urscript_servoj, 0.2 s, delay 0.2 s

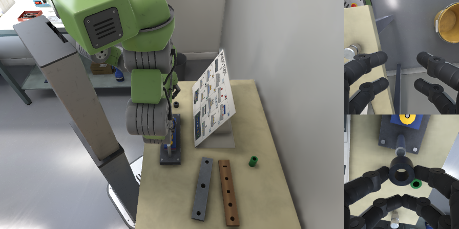R joints -46 -45 57 104 125 144 15, 258 -2 164, 4 8 -100, -91 42 0, 23, tips 18 -19 146, 18 20 147, -18 5 142, -18 -6 141. L joints 12 -9 39 86 111 158 -39, 451 278 150, 0 0 -100, 75 66 0, 33, tips 19 25 147, 18 -24 146, -18 -24 147, -18 24 146. Torso joints 826. Base. Camera -167 -625 927, 37 52 -77, 78 -63 -5
servoj([-0.8088, -0.7815, 0.9914, 1.8084, 2.1766, 2.5106, 0.2613]) # right
rq_move(209) # right
set_thumb([0.018, -0.019, 0.146]) # right
set_index([0.018, 0.020, 0.147]) # right
set_middle([-0.018, 0.005, 0.142]) # right
set_ring([-0.018, -0.006, 0.141]) # right
servoj([0.2112, -0.1569, 0.6819, 1.5065, 1.9453, 2.7518, -0.6860]) # left
rq_move(188) # left
set_thumb([0.019, 0.025, 0.147]) # left
set_index([0.018, -0.024, 0.146]) # left
set_middle([-0.018, -0.024, 0.147]) # left
set_ring([-0.018, 0.024, 0.146]) # left
set_torso([0.826])
set_base([0.000, 0.000, 0.0000])

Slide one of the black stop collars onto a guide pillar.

servoj([-0.7922, -0.8070, 0.9676, 1.8467, 2.1945, 2.4887, 0.2615]) # right
rq_move(238) # right
set_thumb([0.018, 0.003, 0.137]) # right
set_index([0.018, -0.010, 0.132]) # right
set_middle([-0.018, -0.008, 0.134]) # right
set_ring([-0.018, 0.008, 0.134]) # right
servoj([0.2113, -0.1582, 0.6827, 1.5072, 1.9449, 2.7522, -0.6867]) # left
set_middle([-0.018, -0.024, 0.146]) # left
set_base([0.000, 0.000, -0.0001])
